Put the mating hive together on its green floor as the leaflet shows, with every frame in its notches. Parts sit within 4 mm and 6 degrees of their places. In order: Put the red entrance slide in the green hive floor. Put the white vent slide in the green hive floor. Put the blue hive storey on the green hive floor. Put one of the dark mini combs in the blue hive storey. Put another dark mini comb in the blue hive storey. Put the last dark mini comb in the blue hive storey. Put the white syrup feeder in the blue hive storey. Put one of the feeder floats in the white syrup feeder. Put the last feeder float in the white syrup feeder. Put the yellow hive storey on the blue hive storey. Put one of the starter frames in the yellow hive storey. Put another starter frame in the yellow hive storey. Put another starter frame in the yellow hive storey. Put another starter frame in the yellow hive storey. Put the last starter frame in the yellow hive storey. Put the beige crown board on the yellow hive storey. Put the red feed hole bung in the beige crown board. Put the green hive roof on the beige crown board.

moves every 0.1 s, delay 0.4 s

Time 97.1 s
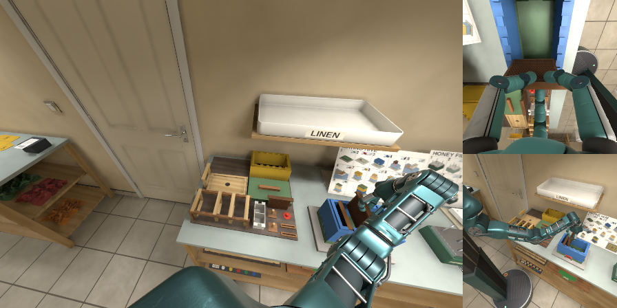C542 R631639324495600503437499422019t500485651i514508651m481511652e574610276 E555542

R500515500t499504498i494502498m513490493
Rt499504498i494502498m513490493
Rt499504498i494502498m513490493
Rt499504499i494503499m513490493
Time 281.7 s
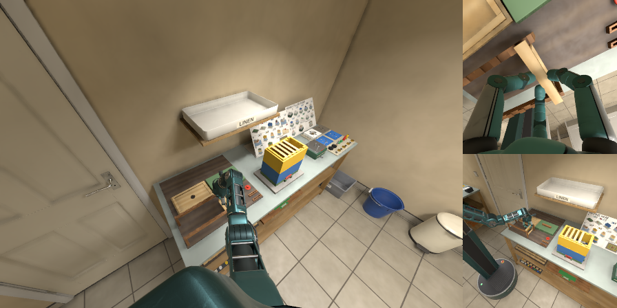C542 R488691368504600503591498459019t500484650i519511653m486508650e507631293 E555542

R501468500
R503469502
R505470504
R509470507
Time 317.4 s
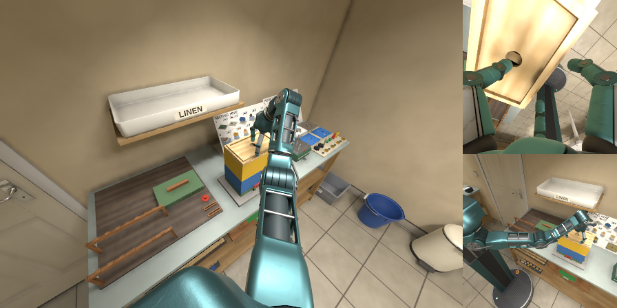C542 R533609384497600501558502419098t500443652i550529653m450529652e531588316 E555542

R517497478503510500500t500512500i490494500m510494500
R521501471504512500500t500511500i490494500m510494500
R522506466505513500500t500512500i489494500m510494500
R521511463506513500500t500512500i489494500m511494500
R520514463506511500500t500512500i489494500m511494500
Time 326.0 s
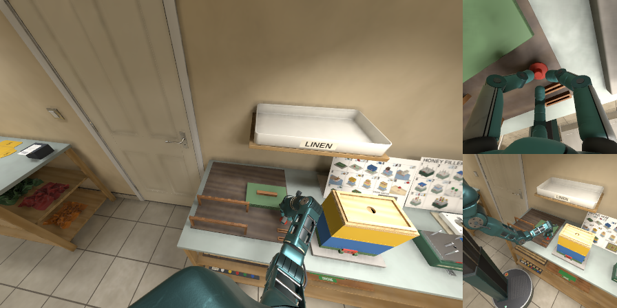C542 R570697343500600500536500407023t500480652i517510652m482510653e538639273 E555542

R500509500
R500505500
hold
hold
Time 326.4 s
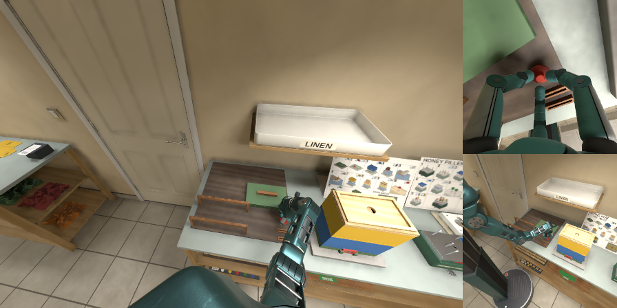C542 R570701344500600500537500407023t500480652i517510652m482510653e538639274 E555542

Rt500502500i498499500m502499500
hold
hold
Rt500502500i498499500m502499500
hold
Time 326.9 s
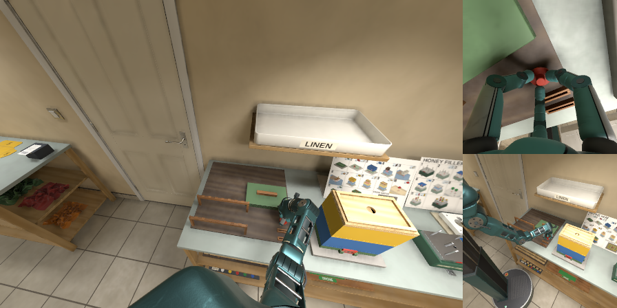C542 R570703344500600500537500407023t500480652i517510652m482510653e538639274 E555542

Rt500502500i498499500
Rt500502500m502499500
Ri498499500
Rt500502500
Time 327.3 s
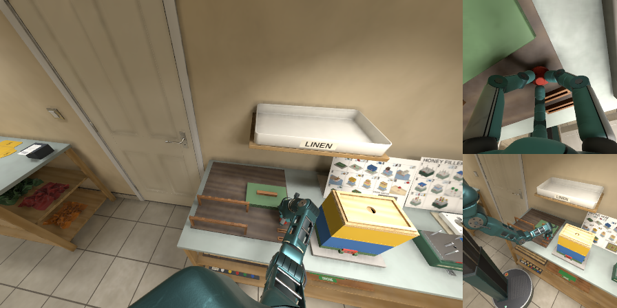C542 R570703344500600500537500407019t500482652i515509652m484509653e538639274 E555542

R500501500t500502500m502499500
Ri498499500
Rt500503500
R500500500
R500490500
R500478500t500502499
R500463500t500502498i498499500
R500452500
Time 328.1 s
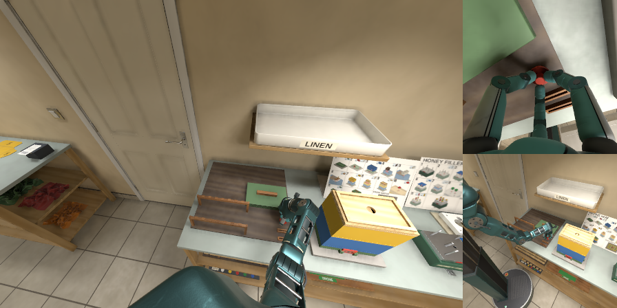C542 R570703344500600500537500407017t500484653i514508653m484509654e539639274 E555542

R500447500
R501445500t500502499i497498499
R501445500499500500500i496498498
R501445500
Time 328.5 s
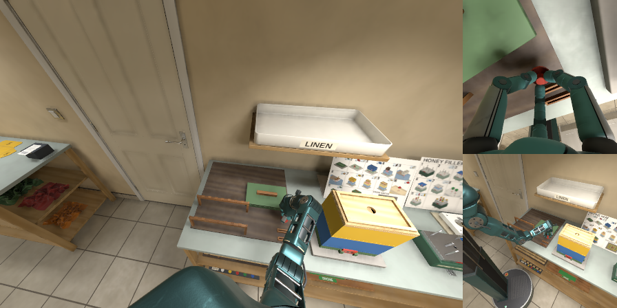C542 R570694344500600500537500407015t500485653i514508654m486508654e538639273 E555542

R504446500499501500500
R508447498500502500500
R516449495500504500500
R524453493499505501500
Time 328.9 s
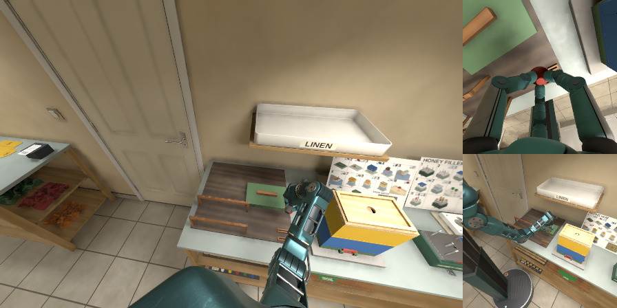C542 R570671344500600500537500407015t500486652i514508654m486508654e541636277 E555542

R533460491499507501500
R541468489500509500500
R547477487500511500500
R550483485500512500500
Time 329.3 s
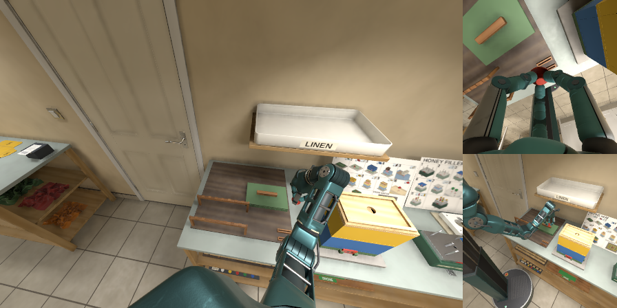C542 R574648343501600500534500406014t500486652i513508654m486508654e547629283 E555542

R551485485500512500500
R551486486500511499500
R551486486500511499500
R551486486500512499500
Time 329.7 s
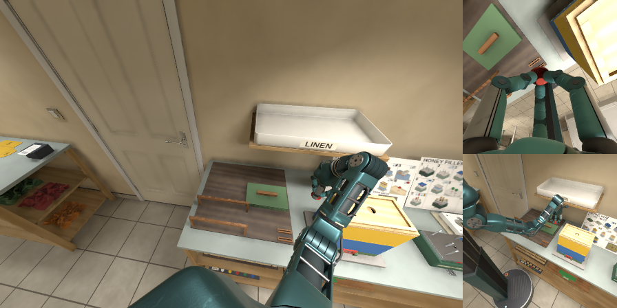C542 R590634339500600500522500402014t500486652i513508654m486508654e559619285 E555542

R550487486500512500500
R547490486500511500500
R540503488500509499500
R530518491500506499500
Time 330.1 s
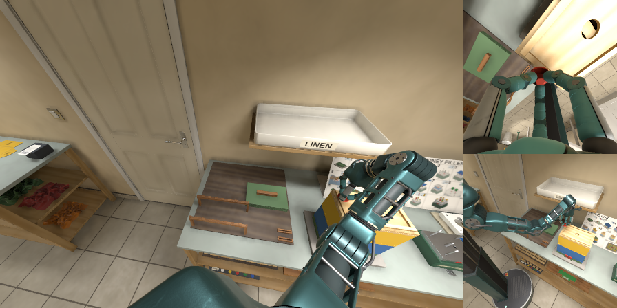C542 R609628333500600500507500400014t500486652i513508654m486508654e570608282 E555542

R517525496500504499500
R506522499
R501513500
hold
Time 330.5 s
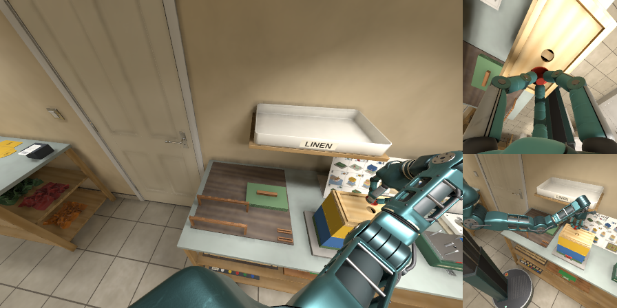C542 R631625327499600499489499401014t500486652i513508654m486508654e580595278 E555542

R499500500
hold
hold
hold
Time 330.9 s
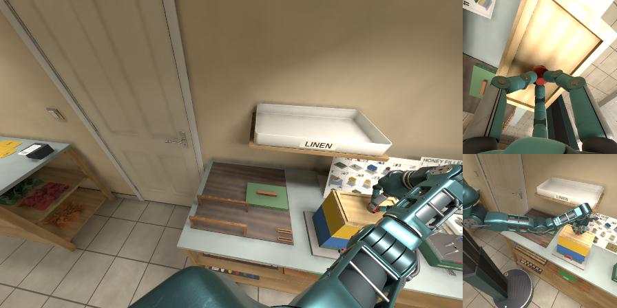C542 R636633326499600499486499401014t500486652i513508654m486508654e580597276 E555542

hold
R500500501
hold
R500499501
hold
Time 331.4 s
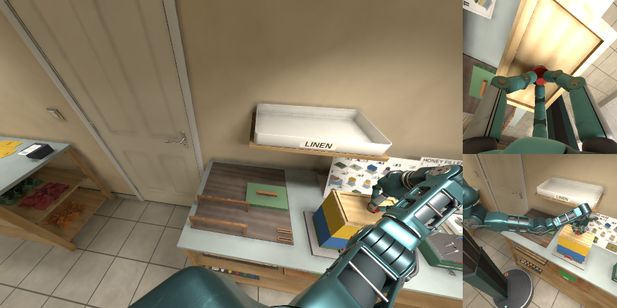C542 R636633326500600500486500401014t500486652i513508654m486508654e580597277 E555542

hold
hold
R500500499501500500500
R500500498
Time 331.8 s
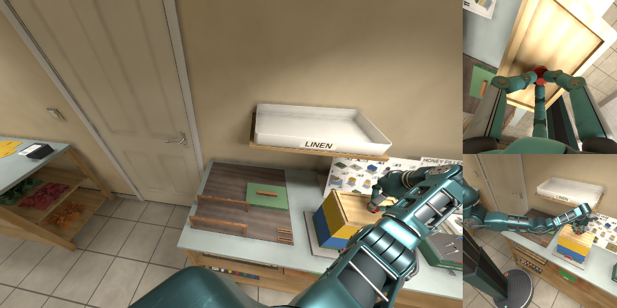C542 R636633326500600500486500401014t500486652i513508654m486508654e580597277 E555542

R500504498
R500508499
R500510500
R500509500
R500507500
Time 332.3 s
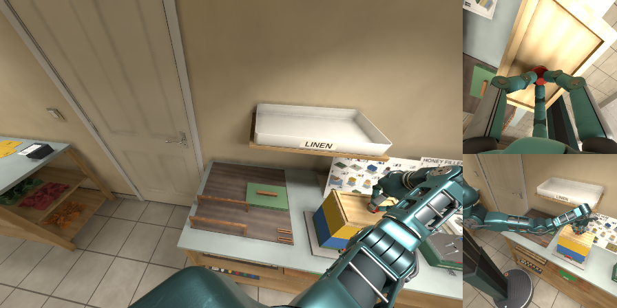C542 R636633326500600500486500401014t500486652i513508654m486508654e580597276 E555542

R500505500
Rt500501500
R500504500t500502500i498499499
hold
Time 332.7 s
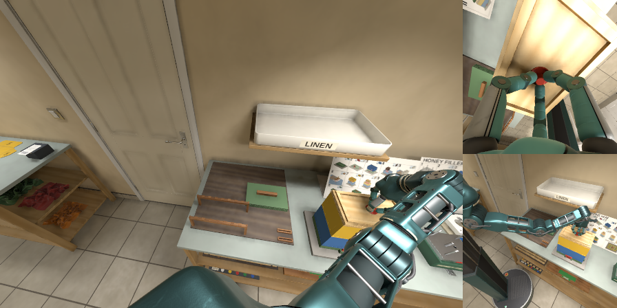C542 R636637326500600500486500401014t500485652i513508653m486508654e580599276 E555542

Rt500503500
R500502500
R500501500t500504499
hold
R500500500t500500499
Rt500499499
hold
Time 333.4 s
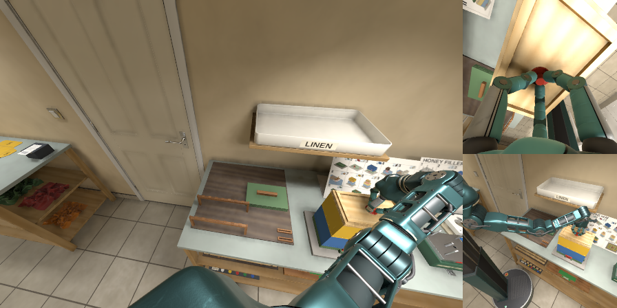C542 R636637326500600501486501401014t500485653i513508653m486508653e580599276 E555542

Ri498499499
Ri499500500
Rt500500501i501500500
Rt500499500i502501500m499501500
Rt500498500i502501500m498501500
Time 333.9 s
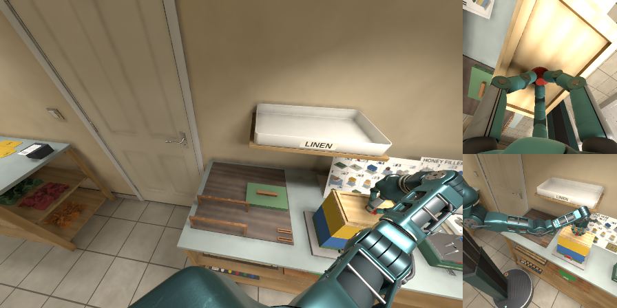C542 R636637326500600500486500401014t500485653i513508653m486508653e580599276 E555542

Rt500497500i503502500m497502500
Rt500495500i504503500m495503500
Rt500497500m496502500
Ri502501500
Rm500500499
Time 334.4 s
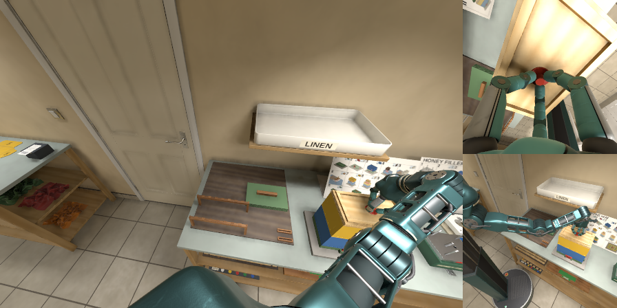C542 R636637326500600500486500401017t500484653i515508653m486508653e580599276 E555542

R500495500
R500489500
R500486500i499500499
R500488500
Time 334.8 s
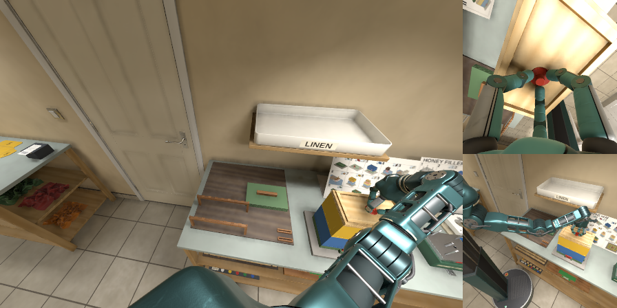C542 R636637326500600500486500401025t500479653i518510653m481511653e580599276 E555542

R500493500
hold
hold
R500489500t500498499i503501500m498501500
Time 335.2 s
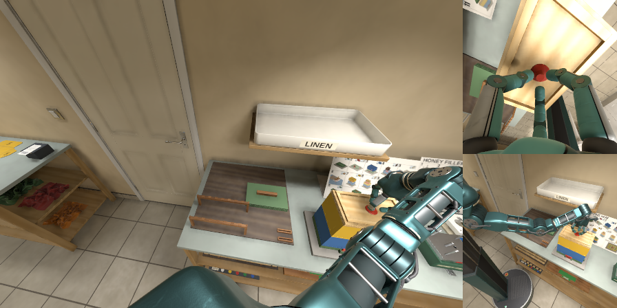C542 R636633326500600500486500401024t500479653i518510653m482510652e580598276 E555542

R500476500t500492499i507504500m493504500
R498463501
R493459502t500495500
R479469508501500500500
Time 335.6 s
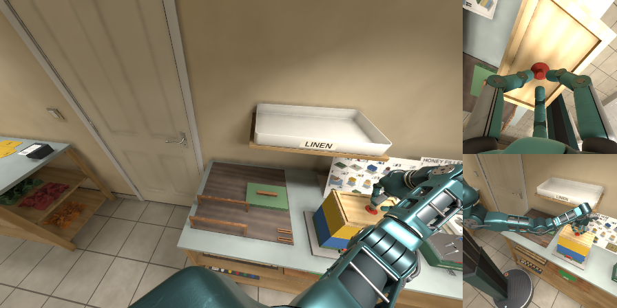C542 R636632326500600500486500401024t500479653i517510652m482510652e580597276 E555542

R465487514502500501500
R458507517502500501500
R456520518502500500500
R456527518502500500500
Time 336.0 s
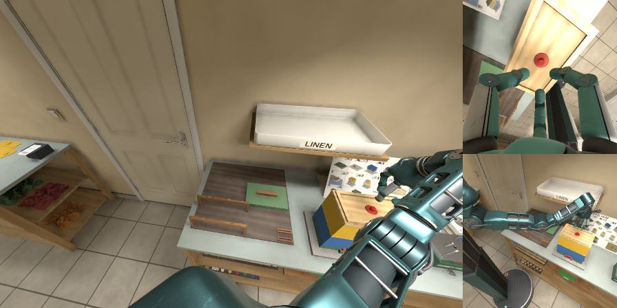C542 R634616326500600501485501401039t500472652i524514652m476514652e582590278 E555542

R457527518502500500500
R457527518502500500500
R458527519502500500500
R459527522502500500500
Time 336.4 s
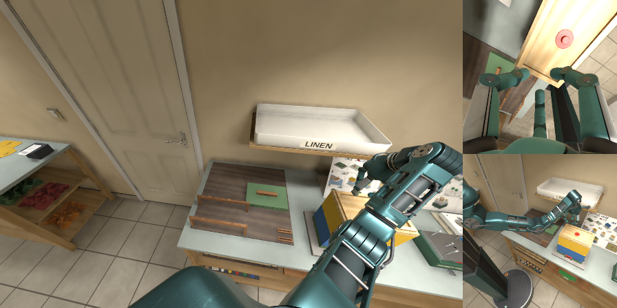C542 R616620333500600504486504401039t500472652i524514652m475514652e574602282 E555542

R460528523502500500500
R461528525502500500500
R462527526502500500500
R463527527502500500500
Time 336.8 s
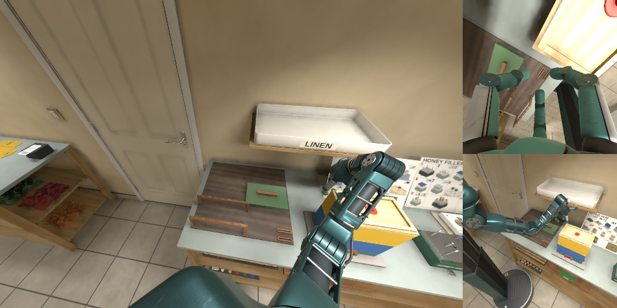C542 R598632341501600507485507401039t500472652i524514652m475514652e561617284 E555542

R464527528503500500500
R465527530503500500500
R466527531503500500500
R466527532
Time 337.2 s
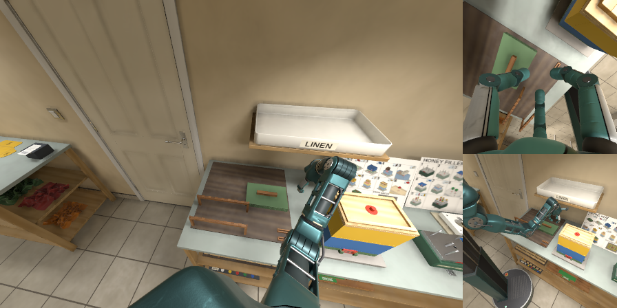C542 R582643352501599510485510402039t500472652i524514652m475514652e549626285 E555542

R467528532502500499500
R470529529503500499500
R474533525
R481538518502500500500
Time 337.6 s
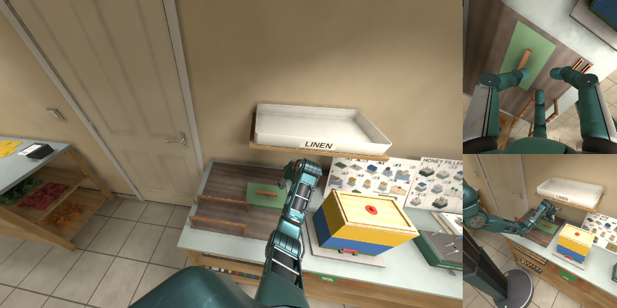C542 R566655365501599514485513402040t500472652i524514652m475514652e538630287 E555542

R487541512502500500500
R493539506
R498533502
R500527500
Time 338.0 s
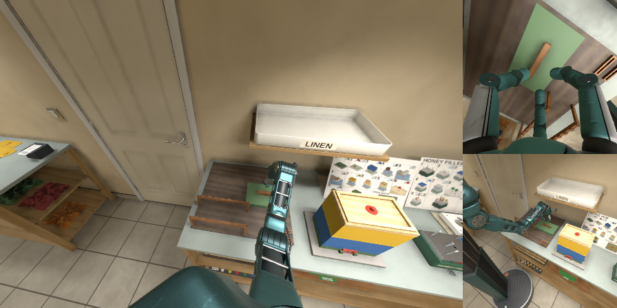C542 R554669377501599516486516402040t500472652i524514652m475514652e531631290 E555542

R500521499
R500511499
hold
R501500500
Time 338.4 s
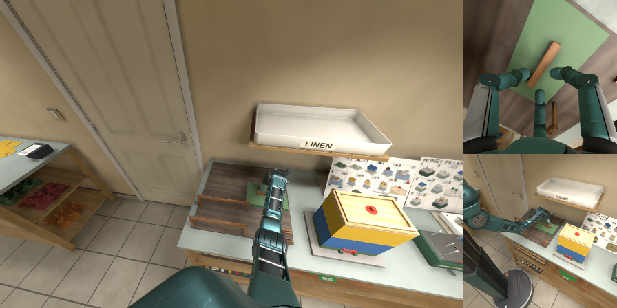C542 R551684379501599517486517402040t500472652i524514652m475514652e528632289 E555542

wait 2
R500504500
R501508500500500499500
R501511500
R500512500
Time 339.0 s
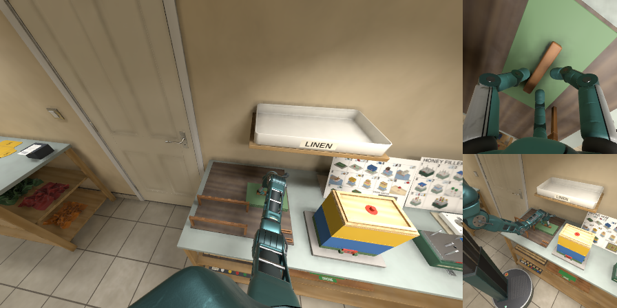C542 R552689379502599517485517403040t500472652i524514652m475514652e528632289 E555542

R500512500
R500510500
R500506500
hold
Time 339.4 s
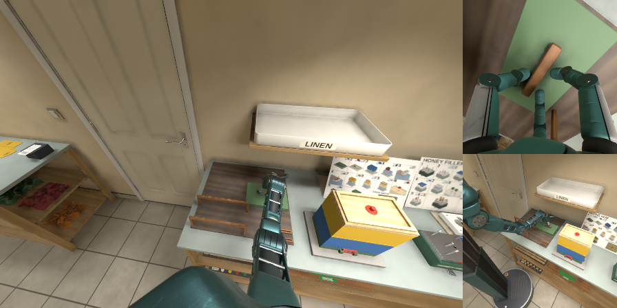C542 R552692379502599517486517403040t500472652i524514652m475514652e528632289 E555542

hold
hold
Rt500504502i496498501m504498501
hold
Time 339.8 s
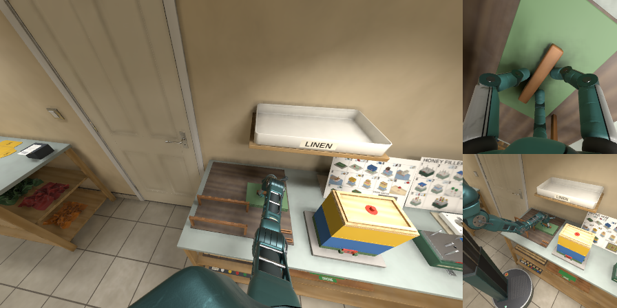C542 R552696379502599517486517403040t500472652i524514652m475514652e528631290 E555542

Rt500504502
Rt500505501i495497499m505497499
Rt500506500
Rt500506500i496497499m504498499
Rt500507500i494497499m505497499
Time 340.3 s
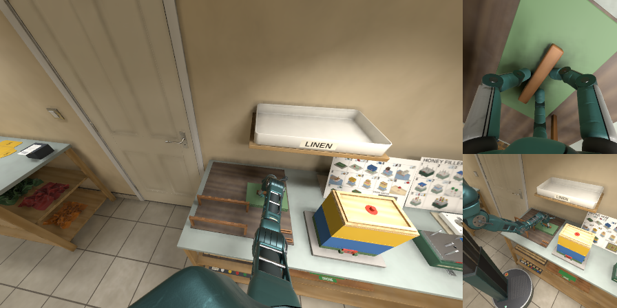C542 R552696379502598517486517403035t500475654i522513653m477513653e528631290 E555542

Rt500507499
Rt500510497i494496498m505497499
Rt500514495i493496498m506497499
Rt500515494i493496497m507496498
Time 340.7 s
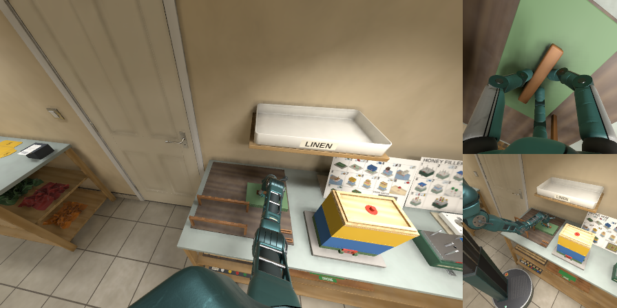C542 R552696379502598517486517403028t500478655i519511653m480511653e528632290 E555542

Rm507496497
R500500500
R500497500
R500494500
R500493501
R500496500
hold
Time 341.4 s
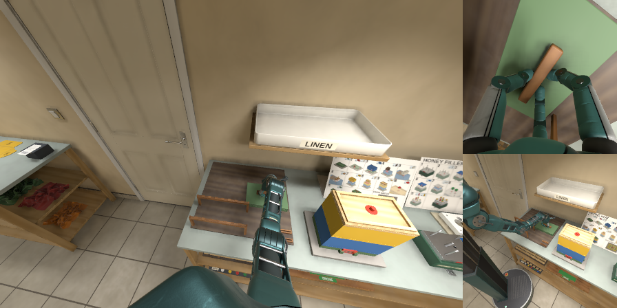C542 R552695379502599517486517403026t500479656i518511654m482511654e528631290 E555542

R500498500
R501497500
R502492499
R505486497
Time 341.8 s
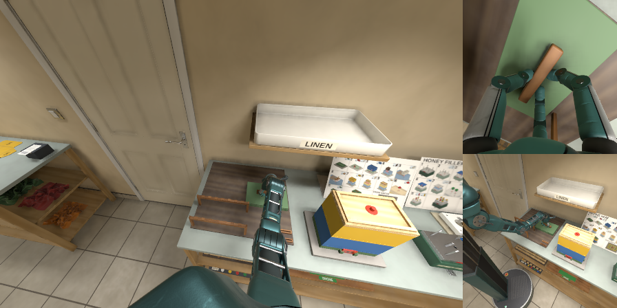C542 R552694379502599517486517403026t500479656i518511654m482511654e528632289 E555542

R511480493500499500500
R516475490500498500500
R517470487500498500500
R516467485500498500500
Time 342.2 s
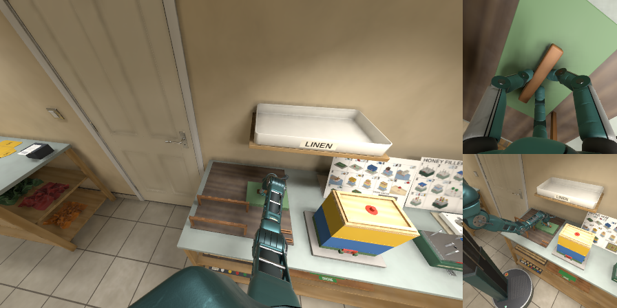C542 R552692379502599517486517403026t500479656i518511654m482511654e528632289 E555542

R512466484
R509465484500499500500
R506463483500499500500
R504460481500499500500
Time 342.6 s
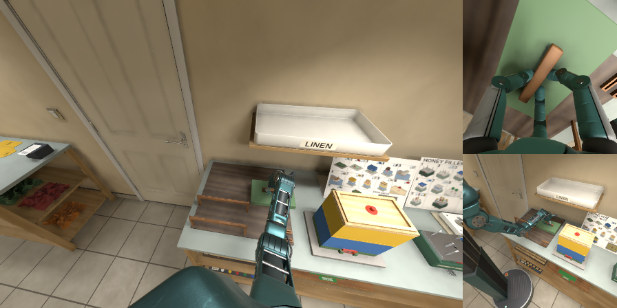C542 R558681374502598517488517402026t500479656i518511654m482511654e531633286 E555542

R504456479500499500500
R504453478
R504452477500499500500
R504451477
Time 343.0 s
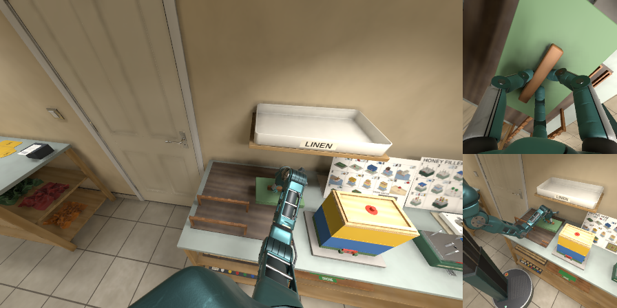C542 R562666367502598518490518402026t500479656i518511654m482511654e533635283 E555542

R504451477499499501500
R505452477499499501500
R510456478
R516461478500499500500
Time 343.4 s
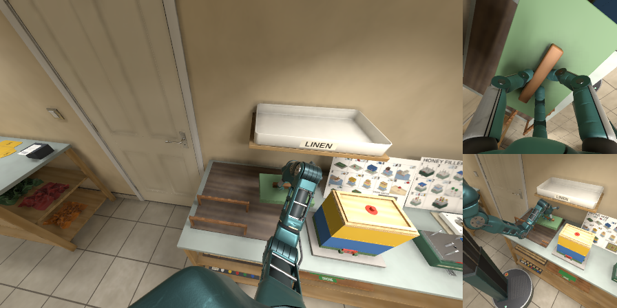C542 R564647358502598518491519402026t500479656i518511654m482511654e536634283 E555542

R526471479
R535480480
R543488481
R548493482
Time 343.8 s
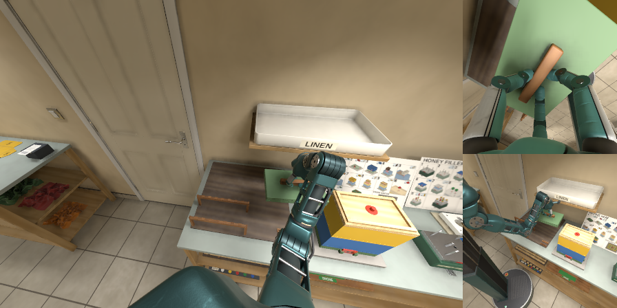C542 R568628348501598518492518402026t500479656i518511654m482511654e543628287 E555542

R549495483500501500500
R549494483
R547495483
R545496483500501500500
